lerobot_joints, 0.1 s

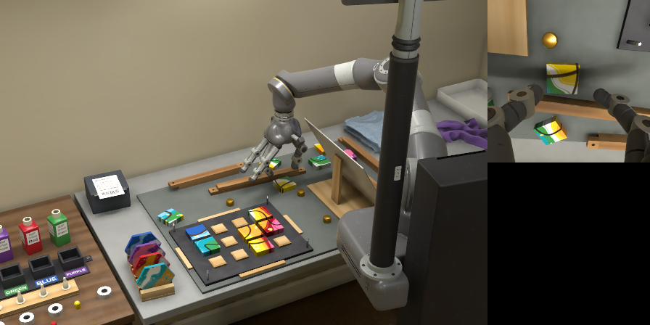R joints 19 74 57 70 -83 78 -86, 731 116 89, 0 1 -100, -23 97 1, 67, tips 0 -46 176, 30 124 157, 0 44 178, -30 125 157. Torso joints 836. Base. Camera -1204 769 1363, 82 -22 -52, -27 -96 -1
{"j1.pos": 19.4, "j2.pos": 74.1, "j3.pos": 56.6, "j4.pos": 70.2, "j5.pos": -83.0, "j6.pos": 78.0, "j7.pos": -85.5, "grip.pos": 44, "thumb_x.pos": 0.0, "thumb_y.pos": -46.5, "thumb_z.pos": 176.3, "index_x.pos": 30.3, "index_y.pos": 124.5, "index_z.pos": 157.1, "middle_x.pos": 0.0, "middle_y.pos": 44.0, "middle_z.pos": 178.2, "ring_x.pos": -30.3, "ring_y.pos": 124.5, "ring_z.pos": 157.0, "t1.pos": 836.5, "forward.pos": 0.0, "left.pos": 0.0, "turn_left.pos": 0.0}

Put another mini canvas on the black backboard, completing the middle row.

{"j1.pos": 19.7, "j2.pos": 74.6, "j3.pos": 56.1, "j4.pos": 70.0, "j5.pos": -83.2, "j6.pos": 77.2, "j7.pos": -85.6, "grip.pos": 44, "thumb_x.pos": 0.0, "thumb_y.pos": -46.9, "thumb_z.pos": 176.4, "index_x.pos": 30.3, "index_y.pos": 124.5, "index_z.pos": 157.1, "middle_x.pos": 0.0, "middle_y.pos": 43.6, "middle_z.pos": 178.2, "ring_x.pos": -30.3, "ring_y.pos": 124.5, "ring_z.pos": 157.1, "t1.pos": 836.5, "forward.pos": 0.0, "left.pos": 0.0, "turn_left.pos": 0.0}
